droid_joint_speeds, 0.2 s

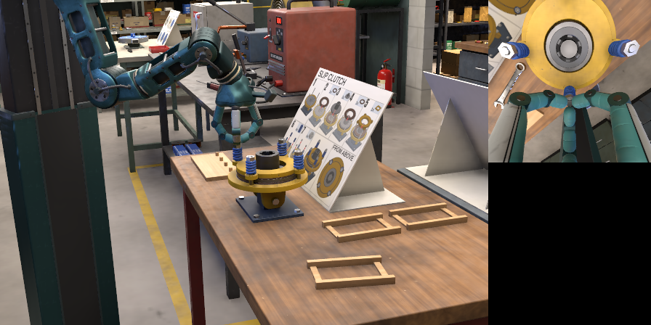R joints -31 8 111 28 -89 139, 375 240 149, 0 0 -100, -19 -98 0, 10, tips 0 -13 137, 11 7 137, -11 7 137. Torso joints 824. Base. Camera 1456 -641 529, -74 61 -29, 65 76 -4

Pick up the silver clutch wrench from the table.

[0.00, 0.02, 0.08, 0.01, -0.08, 0.02, 0.86, 0.000, -0.041, 0.001, 0.031, 0.018, -0.002, -0.032, 0.017, 0.000, 0.000, 0.000, 0.000, 0.00]
